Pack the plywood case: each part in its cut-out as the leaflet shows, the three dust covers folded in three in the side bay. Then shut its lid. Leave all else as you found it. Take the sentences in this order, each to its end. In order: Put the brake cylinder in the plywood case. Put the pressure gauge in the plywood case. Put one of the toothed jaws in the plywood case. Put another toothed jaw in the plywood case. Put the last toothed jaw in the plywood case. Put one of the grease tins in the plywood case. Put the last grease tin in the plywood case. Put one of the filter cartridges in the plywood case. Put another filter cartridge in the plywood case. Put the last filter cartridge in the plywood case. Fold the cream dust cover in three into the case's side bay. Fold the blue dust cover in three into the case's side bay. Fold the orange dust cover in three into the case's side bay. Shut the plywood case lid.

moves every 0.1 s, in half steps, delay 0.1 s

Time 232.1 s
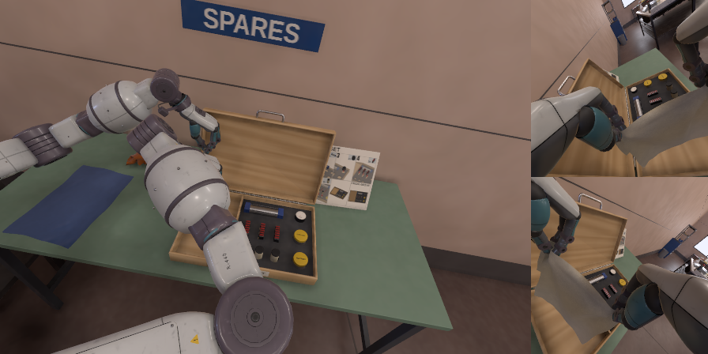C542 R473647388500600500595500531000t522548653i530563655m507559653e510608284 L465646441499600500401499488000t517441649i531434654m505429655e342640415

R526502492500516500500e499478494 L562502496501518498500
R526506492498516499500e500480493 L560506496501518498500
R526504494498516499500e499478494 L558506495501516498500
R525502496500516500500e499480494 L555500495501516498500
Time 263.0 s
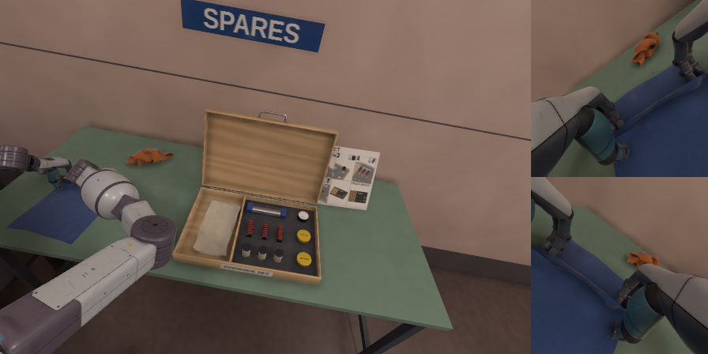C542 R354728448500600500505500600035t521525654i530580655m506582655e442662349 L301727457500600501482501402031t521472653i530421655m506420655e209622374

Rt500507500i500493500m500495500 Lt501494500i500506500m500505500
Rt501507500i500493500m500495500 Lt501494500i500506500m500505500
Rt501508500i500493500m500495500 Lt501493500i500506500m500505500
Rt500508499i500492499m500495500 Lt500493500i500507500m500506500
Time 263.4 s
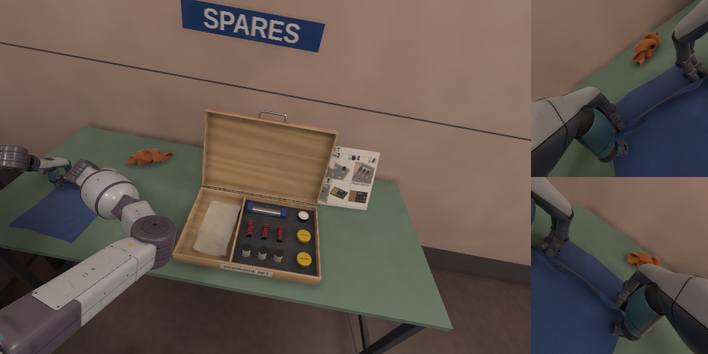C542 R354728448500600500505500600023t521530654i530573655m506576655e442662349 L301727457500600501482501402019t521467654i530428655m506426655e209622374

Rt500508499i500492499m500495500 Lt500493500i500507500m500506500
Rt500508499i500493499m500495500 Lt500493499i500507499m500506499
Ri500494500m500495500 Lt500492499i500507498m500506499
Rt500507500m500495500 Lt500492499m500505500
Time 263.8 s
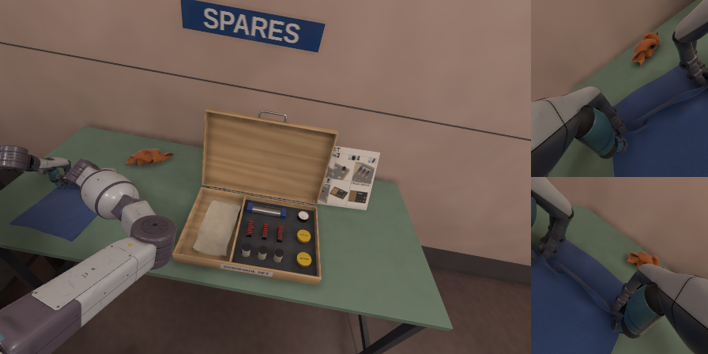C542 R354728448500600500505500600010t521536654i530564655m506570655e442662349 L301727457500600501482501402005t521460654i530436655m506433654e209622374

Rt500507500m500495500 Lm500504501
Rt500508500m500494500 Lt500497499i500501500m500499500
Rt500510499m500494500 Lt502483495i499510497m500505497
Rt500510499i500499500 Lt503469489i498519492m501509495
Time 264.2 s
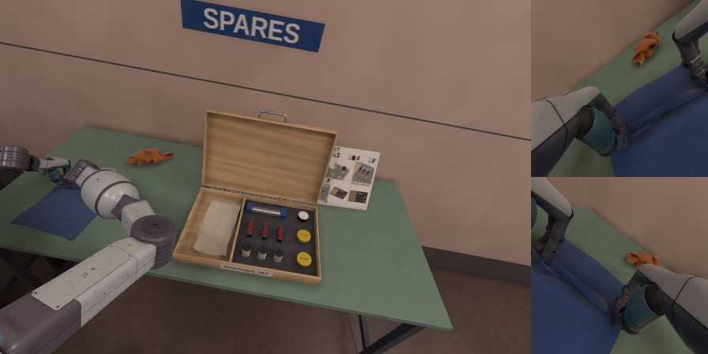C542 R354728448500600500505500600002t521539655i530562654m506563655e442662349 L301727457500600501482501402001t521458654i530437655m506436655e209622374

Rt500511499 Lt505460482i498526487m501513493
Rt501513497i499494498m500496498 Lt505460482m501513493
Rt503528490i499484494m501491495 L499508502
Rt505541482i498476488m501487492 Li497525487
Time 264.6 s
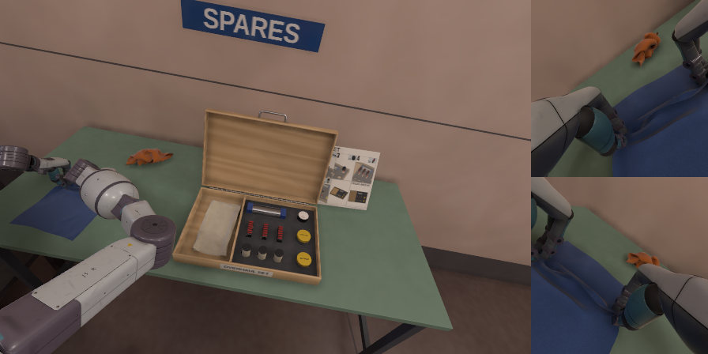C542 R354728448500600500505500600000t521543655i531561654m506562655e442662349 L301727457500600501482501402000t521456653i530438655m504438654e209622374

Rt505544480i497474487m501486492 Lt505460482i498526487m503512494
Ri496475487
hold
hold
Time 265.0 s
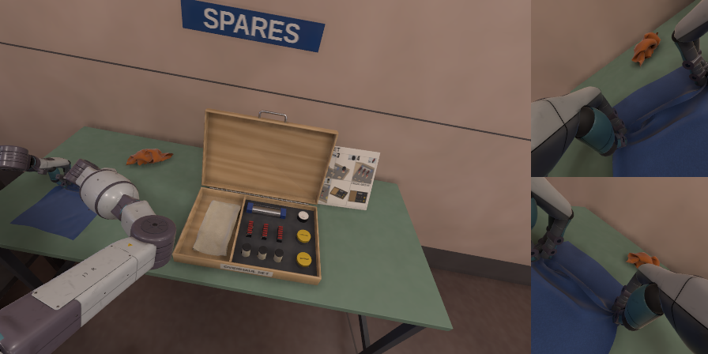C542 R354728448500600500505500600000t521546654i530561654m507559654e442662349 L301727457500600501482501402000t521456653i530438655m507438654e209622374

hold
hold
hold
hold
hold
hold
hold
hold
hold
R502508501
hold
L499506502
hold
hold
R502506501
L497504500
hold
L499504502
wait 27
R502498501 L499496502
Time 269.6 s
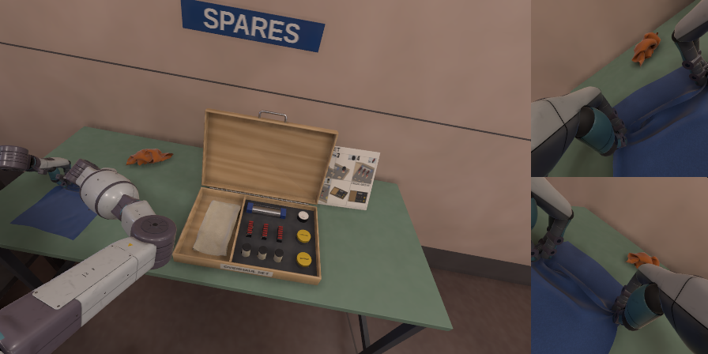C542 R354728448500600500505500600000t521546654i530561654m507559654e442662349 L301727457500600501482501402000t522456653i530438655m507438654e209622374

R502490501 L499488502
R502480501 L499478502
R501474498 L498472499
R499468494 L501468496
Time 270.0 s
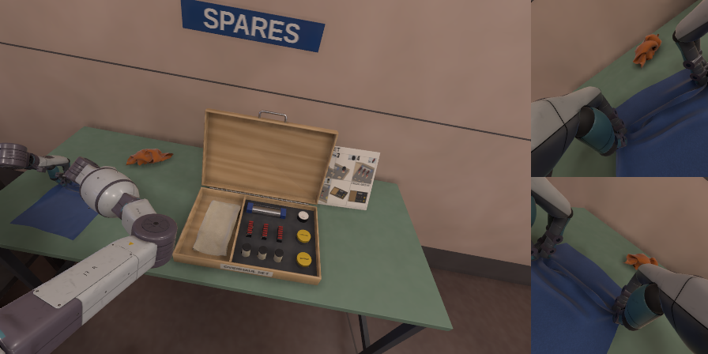C542 R354725448500600500506500600000t520546654i530561654m507559654e443660349 L301723457500600501482501402000t522456653i530438655m507438654e208622371

R499468494 L499470494
R500478497 L500480497
hold
hold
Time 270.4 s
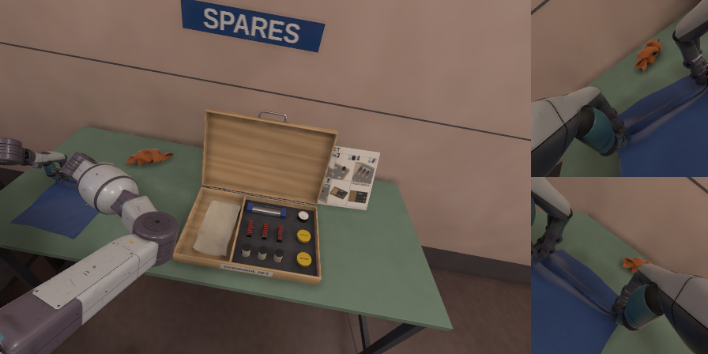C542 R354720447500600500506500600000t520546654i530561654m507559654e444658349 L301718456500600501482501402000t521456653i530438655m507438654e206623369

L502502501
hold
hold
hold
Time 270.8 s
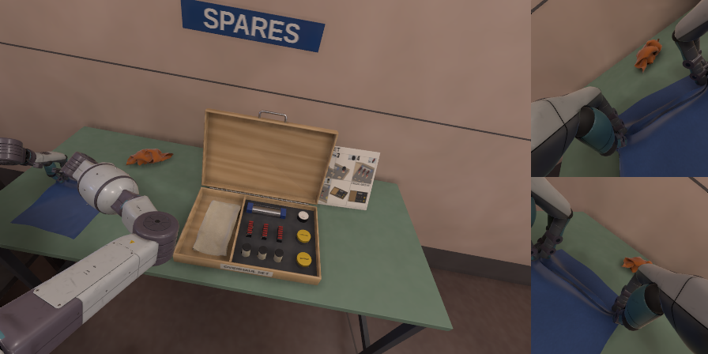C542 R354720447500600500506500600000t520546654i530561654m507559654e444658349 L301719456500600501482501402000t521456653i530438655m507438654e206623369

hold
hold
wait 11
R500468493 L500468493
R502434484 L502434487498502499500
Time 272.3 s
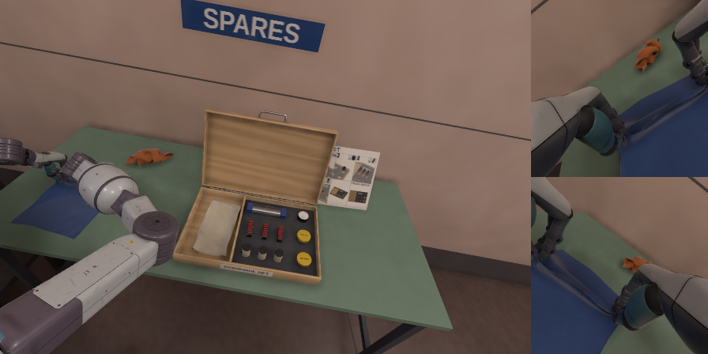C542 R354718447500600500506500600000t520546654i530561654m507559654e445658349 L301717456500600501482501402000t522456653i530438655m507438654e206623368

R505416479e522458504 L505416484
R509420477e523458502 L508420481
R513422482e523460502 L512422484499502502500
R515424483498502499500e522462501 L516424485
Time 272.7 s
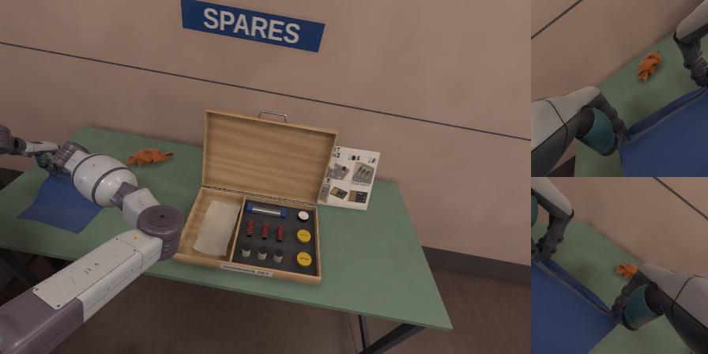C542 R355703443500600501506499600000t520546654i530561654m507559654e448651350 L302701452501600501481501402000t522456653i530438655m507438654e203624364

R517426480e523460499 L518424486499502502500
R518424478e525460496 L519424487500502500500
R520424480499502502500e524462495 L522424484500504500500
R522424479e524462495 L523424485
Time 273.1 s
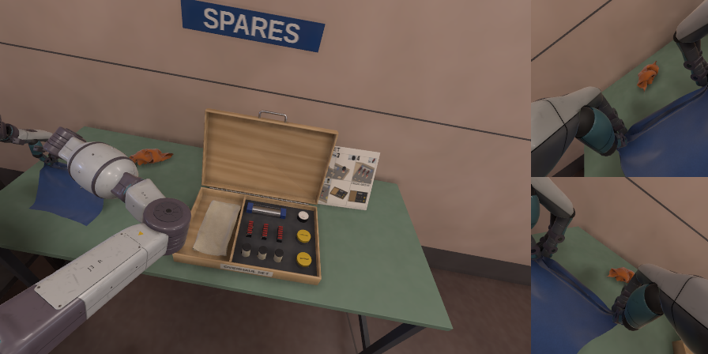C542 R359685438500600501507499600000t520546654i530561654m507559654e455642349 L306683449500600501479501402000t522456653i530438655m507438654e202624362

R528422478498504499500e525458493 L529422487497506500500
R533420475498506499500e526458492 L535420489497508500500
R540414472498508499500e531454488 L546414491499510502500
R549414469497510500500e534454483 L554414490499512502500
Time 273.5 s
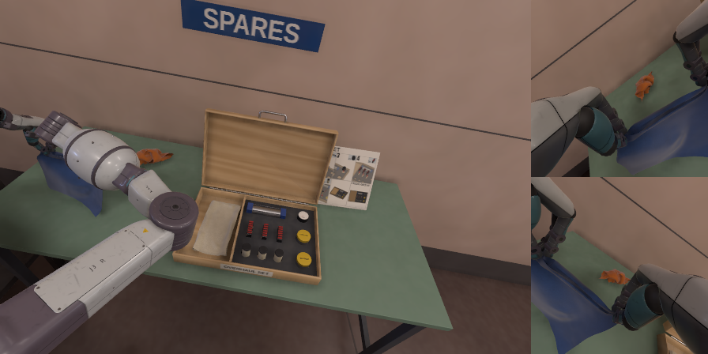C542 R366668433500600501511499599000t521546654i530561654m507559654e461633347 L314666446500600500474500403000t522456653i530438655m507438654e205621367

R553418467497512500500e537456480 L563418491500514500500
R557426465498514499500e536460477 L567426492498514499500
R557444465498516499500e538470475 L568444495497516500500
R554460470498516499500e536478474 L564460497500516500500
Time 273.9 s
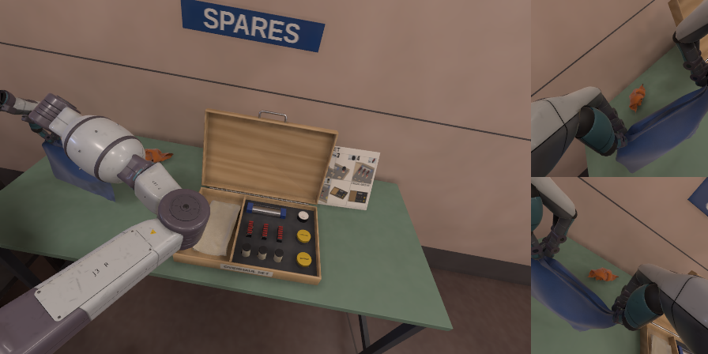C542 R377653427500600500519500598000t521546654i530561654m507559654e467626343 L326652445500600500466500406000t522456653i530438655m507438654e210615374

R536482481 L541484498500510500500
L514492501
L499500502
R496500502
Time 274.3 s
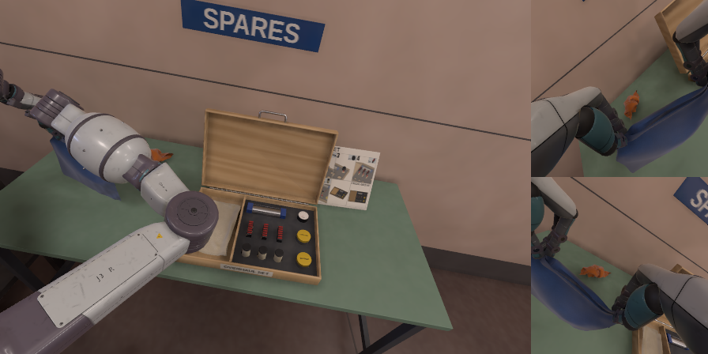C542 R383650424500600500525500597000t521546654i530561654m507559654e472624340 L333648444500600500460500408000t522456654i530438655m507439654e215611381

hold
hold
R503500500
R503500500
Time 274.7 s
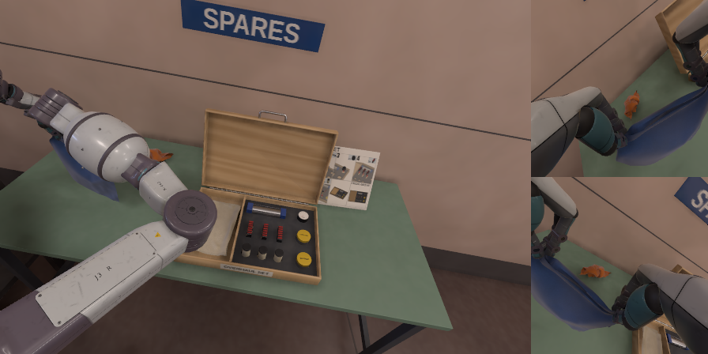C542 R383650424500600500525500597000t521546654i530561654m507559654e472623340 L333648444500600500460500408000t522456654i530438655m507439654e215611380

L500500500
hold
hold
hold
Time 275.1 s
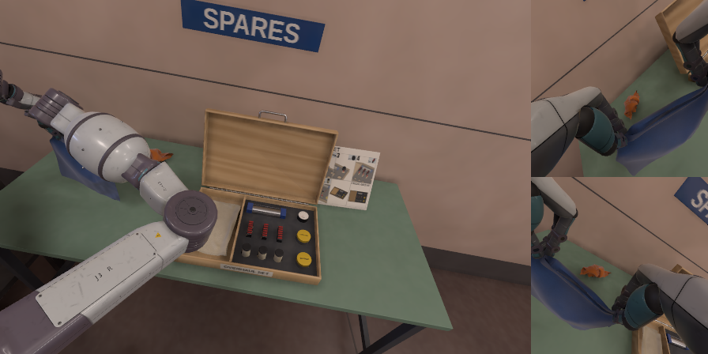C542 R383650424500600500525500597000t521546654i530561654m507559654e472623340 L333648444500600500460500408000t522456654i530438655m507439654e215611381

hold
hold
hold
hold
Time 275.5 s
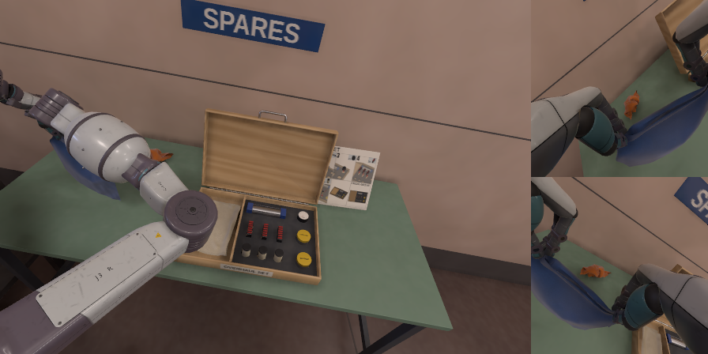C542 R383650424500600500525500597000t521546654i530561654m507559654e472623340 L333648444500600500460500408000t522456654i530438655m507439654e215611381

hold
hold
hold
hold
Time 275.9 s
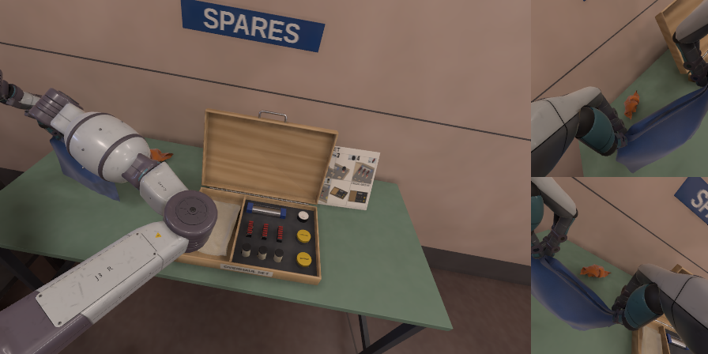C542 R383650424500600500525500597000t521546654i530561654m507559654e472623340 L333648444500600500460500408000t522456654i530438655m507439654e215611381

hold
hold
hold
hold
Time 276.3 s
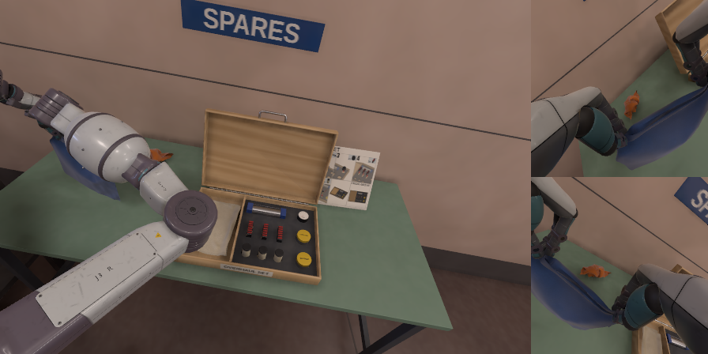C542 R383650424500600500525500597000t521546654i530561654m507559654e472623340 L333648444500600500460500408000t522456654i530438655m507439654e215611381

hold
hold
hold
hold
hold
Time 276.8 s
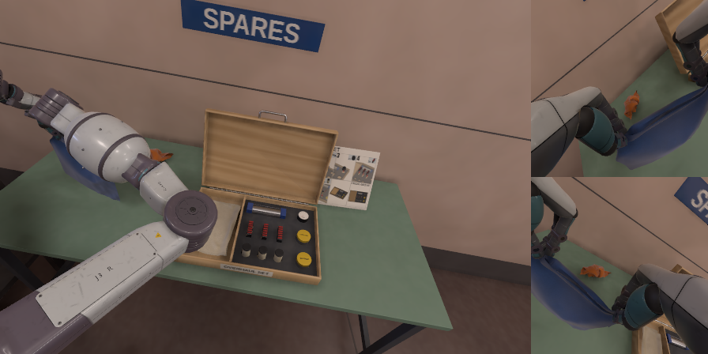C542 R383650424500600500525500597000t521546654i530561654m507559654e472623340 L333648444500600500460500408000t522456654i530438655m507439654e215611381

hold
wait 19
R524498488500508500500 L528498498500508500500
R548496475500514500500 L558496498500514500500
R563494467502518501500 L579494500500518500500
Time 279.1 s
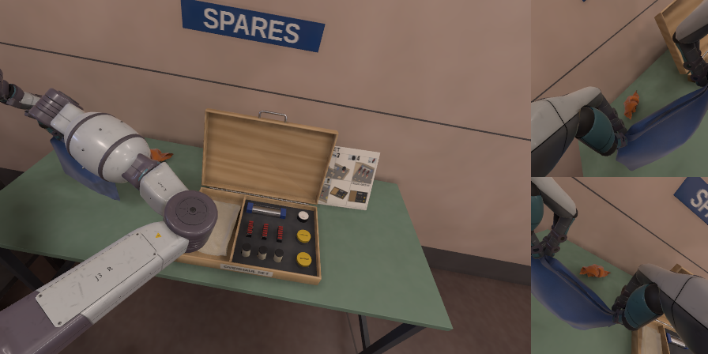C542 R386649422500600500528500596000t521546654i530561654m507559654e475624337 L336648444500600500457500410000t522456654i530438655m507439654e218608384

R566494466500518500500e539496464 L583494501500520500500
R562494466500520500500e536492464 L583496501500522500500
R558494468500522500500e536490464 L580496501500522500500
R558498468498522499500e538468461 L583498501500522500500
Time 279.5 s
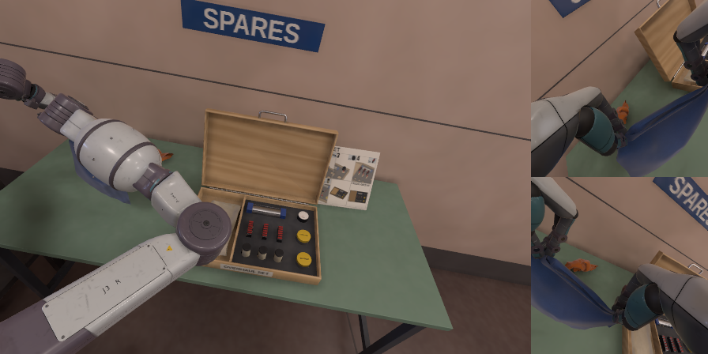C542 R398648416500600501539499592000t521546654i530561654m507559654e481623331 L352647445499600500446499416000t522456654i530438655m507439654e227603391

R561496467498522499500e538454458 L588496502501524498500
R565494468498524499500e538442454 L593496501500524497500
R563496467497524500500e537448453 L593498501498524499500
R562496468499524502500e532446452 L595498502500526500500
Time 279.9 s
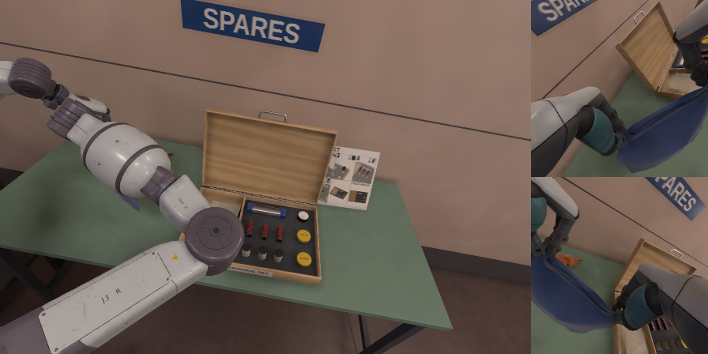C542 R412648408500600500556500583000t521546654i530561654m507559654e491613320 L373646445499600499431499428000t522456654i530438655m507439654e244596403

R561496470500524500500e528454454 L596496503501526498500
R560496472498524499500e522460459 L596498500501524498500
R560498472498524499500e520458458 L597498499501524498500e581498534
R559498473500524500500e519454457 L597498499500524497500e581500531
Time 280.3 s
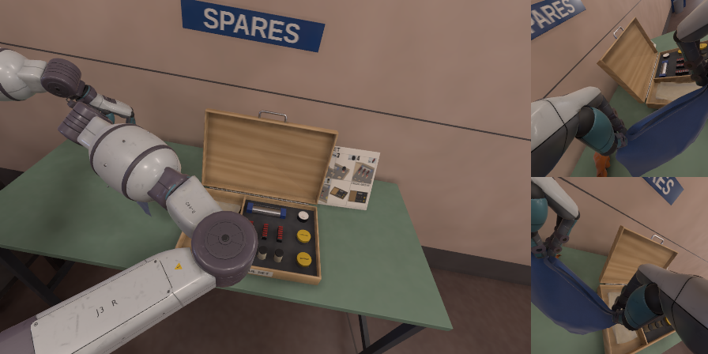C542 R425647402500600500569500572000t521546654i530561654m507559654e497603310 L393645445498600500418498442000t522456654i530439655m507439654e261593411

R559500473500524500500e516452457 L594502499500524497500
R556496477500524500500e516466460 L596496497501524498500
R556498477498522499500e515482466 L594500496501524498500
R555500478498522499500e513476468 L594500496501522498500m500512494
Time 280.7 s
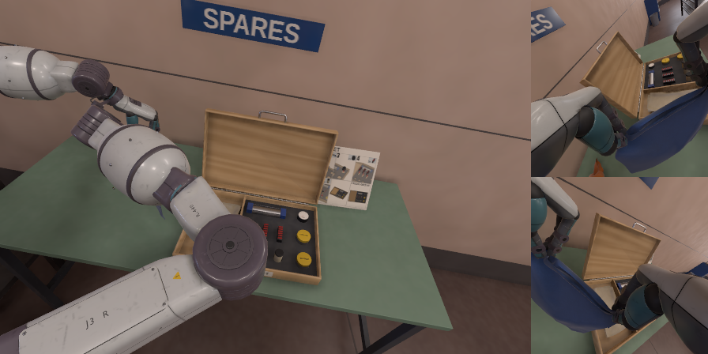C542 R437647397499600501581500559000t521546654i530561654m507559654e501597301 L413645445499600500409499458000t522456654i530438655m507439654e280592417

R554500480498520499500e510468465 L592502495501520498500
R553498481500520500500e508476469 L588500494500520500500
R552496483500520500500 L588494494501520498500
R552504483500518500500 L586504490501518498500
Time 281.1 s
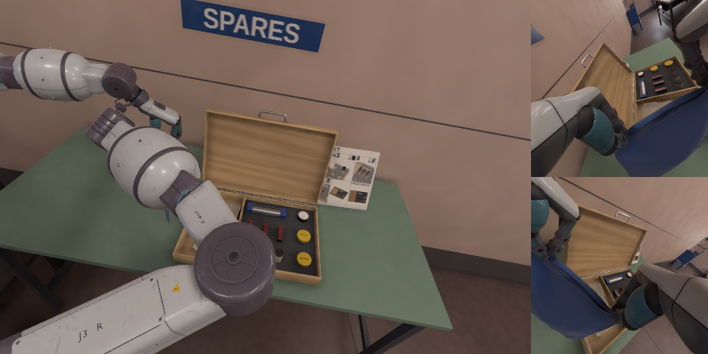C542 R447646393500600500588500548000t521546654i530561654m507559654e502592296 L430645445499600500404499470000t522456654i530439654m511439654e294592419

R552502486500518500500e507486473 L586504493501518498500
R551502487498518499500e505466469 L586502493500518500500
R549500486498518499500e503474475 L585502492501518498500
R549504486500516500500e508498476 L581508490501518498500
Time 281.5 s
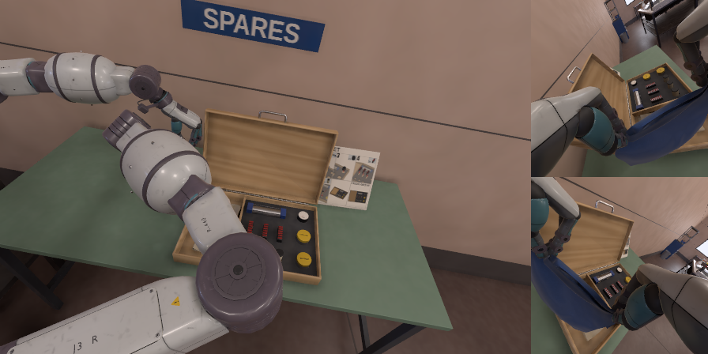C542 R460647390500600500594500534000t521546654i530561655m507559654e505589289 L451645443498600500401498486000t522456654i530439654m511439654e317596420

R551500487500518500500 L583498491500518497500e584514489
R551506487500518500500 L581506490500518500500e588512484
R549500491501516498500 L583500491501516498500
R550508489500516500500 L580510489500516500500
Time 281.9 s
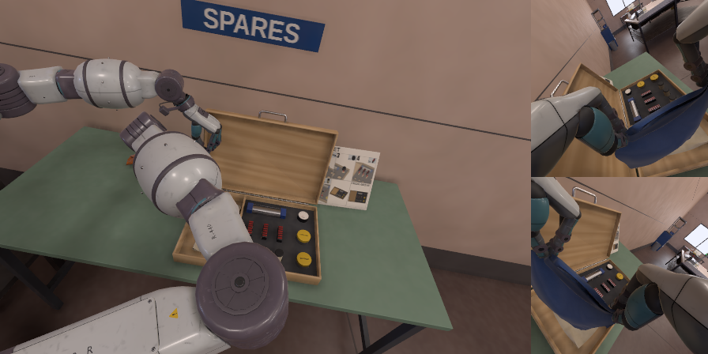C542 R469647388500600500597500523000t521546654i530561655m507559654e506589285 L466645442499600500400499497000t522456654i530439654m511439654e331598418

R550504492500516500500 L581506490501516498500
R550506492498516499500e504490481 L581504490501516498500
R546506491500514497500e499478484 L574506489501514498500e586510463
R528500495501508498500e499482487 L545504493503508500500
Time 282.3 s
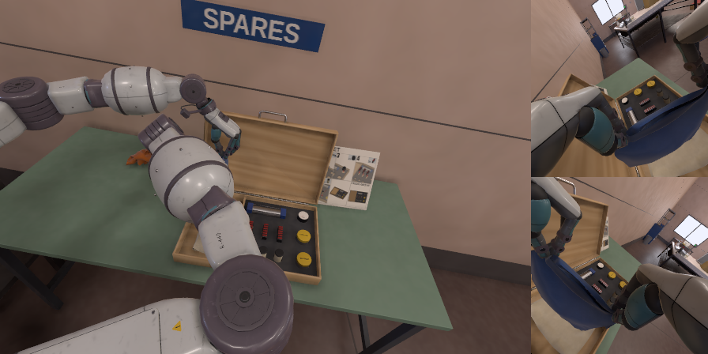C542 R480649386499600500599501512000t521546654i530561655m507559654e507590281 L483647440499600499400499509000t522456654i530439654m511439654e351603413

Re498488496 L514498498503504500500
R498500499
L496500502
R499500502
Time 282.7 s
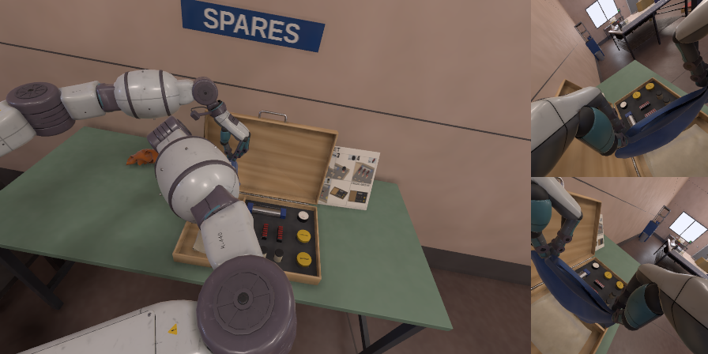C542 R483649385500600500600500508000t521546654i530561655m507559654e507587280 L489648438499600500401499514000t522456654i530439654m511439654e359603409

hold
hold
L503500500
hold
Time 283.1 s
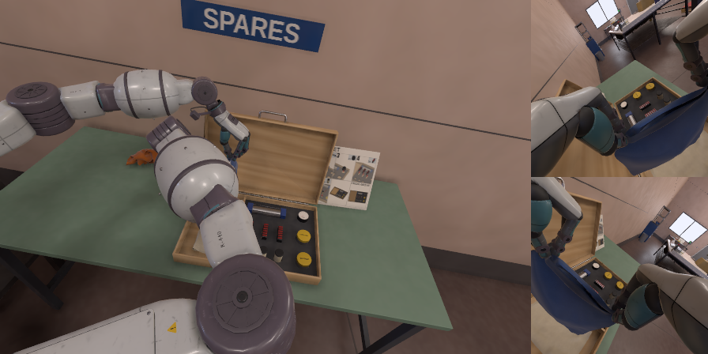C542 R483649385500600500600500508000t521546654i530561655m507559654e507587280 L489648439499600500401499514000t522456654i530439654m511439654e359603409

hold
hold
hold
hold
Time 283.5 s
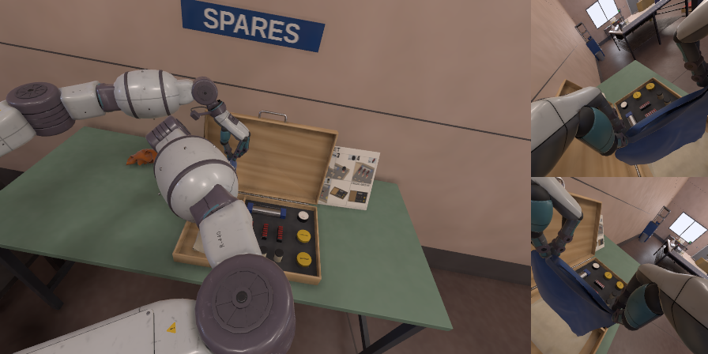C542 R483649385500600500600500508000t521546654i530561655m507559654e507587280 L489648439499600500401499514000t522456654i530439654m511439654e359603409

hold
hold
hold
hold
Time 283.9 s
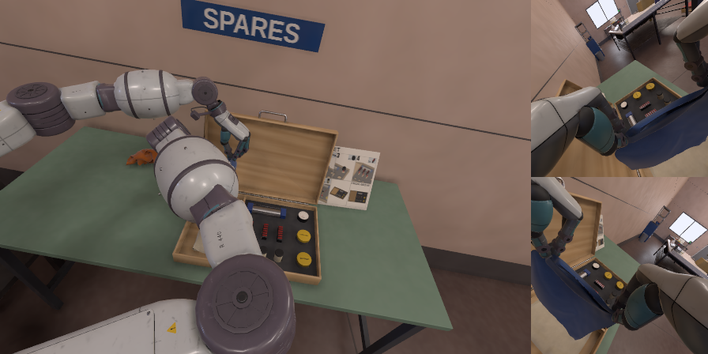C542 R483649385500600500600500508000t521546654i530561655m507559654e507587280 L490648439499600500401499514000t522456654i530439654m511439654e359603409

hold
hold
hold
hold
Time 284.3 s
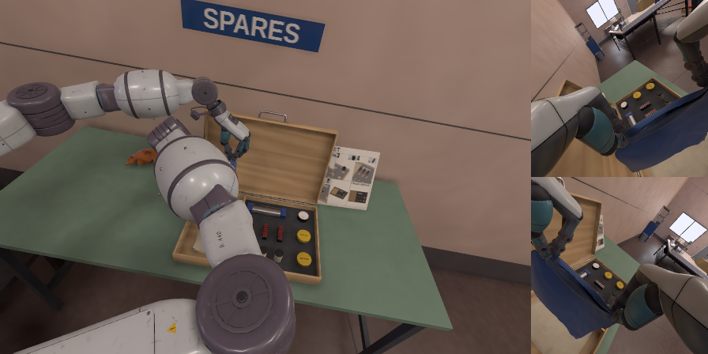C542 R483649385500600500600500508000t521546654i530561655m507559654e507587280 L490648439499600500401499514000t522456654i530439654m511439654e359603409

hold
hold
hold
hold
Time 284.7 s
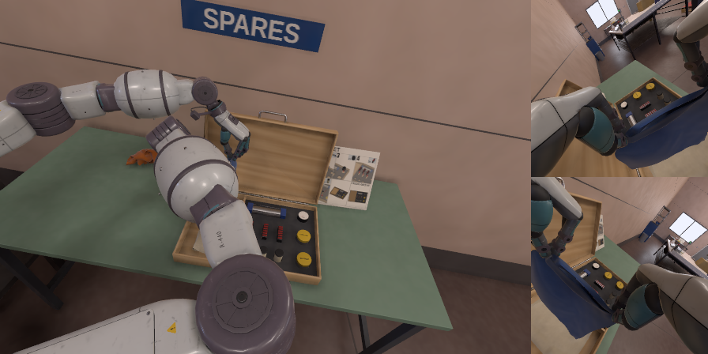C542 R483649385500600500600500508000t521546654i530561655m507559654e507587280 L490648439499600500401499514000t522456654i530439654m511439654e359603409

hold
R479494495 L476494495500498500500
R458486490e492474504 L454490489
R444482489500498500500e484456508 L437486492498496499500
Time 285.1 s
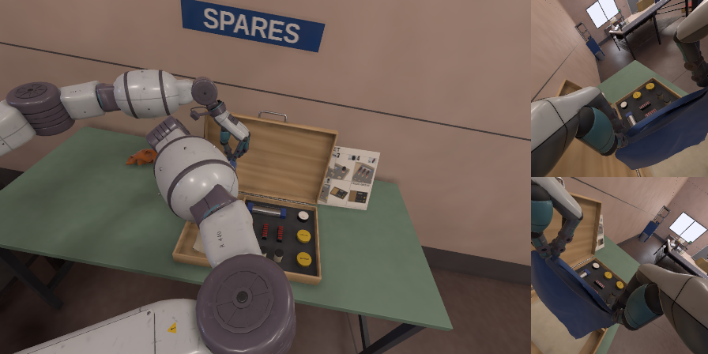C542 R481649384500600500600500508000t521546654i530561655m507559654e506585281 L487647438499600501401499513000t522456654i530439654m511439654e353602412

R440482491e483464517 L433488494
R441490497499498502500e485474521 L434492499498496499500
R446496503499496502500e478466526 L436500503500496500500
R441500509499494502500e472458532 L429508510499494502500
